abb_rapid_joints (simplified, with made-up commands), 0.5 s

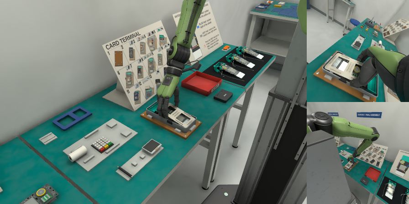R joints -60 62 102 -1 60, 194 -393 873, -4 12 -99, 99 12 -3, 66, tips 15 6 124, 24 87 125, 6 86 125, -10 41 65. Torso joints 868. Base. Camera 791 93 1443, -59 -57 -57, -70 71 0
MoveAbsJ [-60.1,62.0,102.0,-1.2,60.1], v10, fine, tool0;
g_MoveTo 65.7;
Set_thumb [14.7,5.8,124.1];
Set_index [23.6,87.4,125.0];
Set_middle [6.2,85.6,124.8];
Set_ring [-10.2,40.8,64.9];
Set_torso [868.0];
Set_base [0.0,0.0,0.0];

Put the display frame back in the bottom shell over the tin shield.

MoveAbsJ [-60.0,62.0,102.1,-1.3,60.0], v10, fine, tool0;
g_MoveTo 81.5;
Set_thumb [14.4,-3.2,124.1];
Set_index [23.7,96.4,125.0];
Set_middle [6.2,95.2,124.8];
Set_ring [-10.2,40.8,65.0];
